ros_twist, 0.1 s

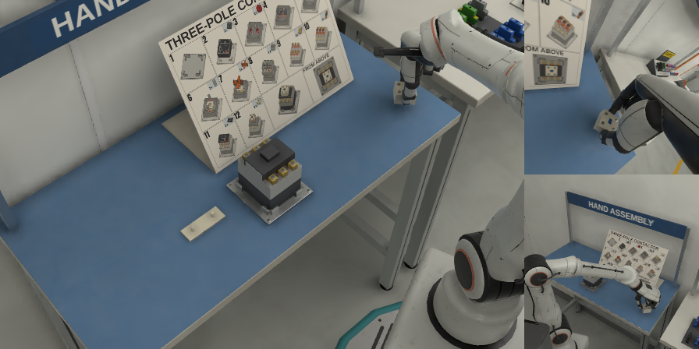R 353 -389 55, 0 0 -100, 38 -92 0, 21, tips 21 38 176, 22 96 178, 10 63 91, -14 59 81, -31 59 73. Base. Camera 148 713 1115, 28 -55 -79, -89 -45 0

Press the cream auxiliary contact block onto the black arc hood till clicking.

twist: {linear: {x: -0.002, y: 0.003, z: 0.008}, angular: {x: 0.00, y: 0.00, z: 0.00}}
gripper: {position: 0.006}
thumb: {thumb_x: 0.000, thumb_y: 0.000, thumb_z: 0.000}
index: {index_x: 0.000, index_y: 0.000, index_z: 0.000}
middle: {middle_x: 0.000, middle_y: 0.011, middle_z: -0.013}
ring: {ring_x: 0.000, ring_y: 0.000, ring_z: 0.000}
little: {little_x: 0.000, little_y: 0.000, little_z: 0.000}
cmd_vel: {linear: {x: 0.000, y: 0.000}, angular: {z: 0.00}}
